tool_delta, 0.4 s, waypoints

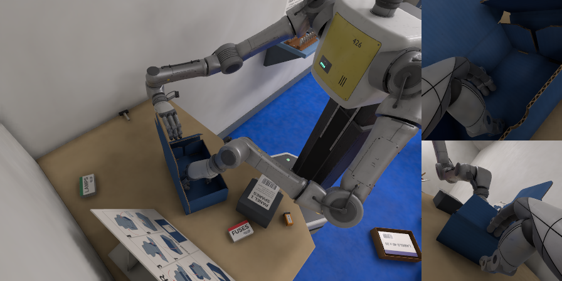R -109 739 639, 27 72 -63, 29 -69 -66, 47, tips 14 21 134, 25 83 135, 7 84 135, -11 87 131. L -18 795 464, -2 100 5, 100 2 5, 54, tips 13 -16 134, 25 -86 135, 6 -86 135, -12 -86 131. Base. Camera 814, 3 77 64, 100 -4 0

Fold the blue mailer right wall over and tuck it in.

R499550527492500500505t499497500i500502500m500501500r500499500 L499501512501500500499t500499501i500500500m499500501r500500500 B500500500
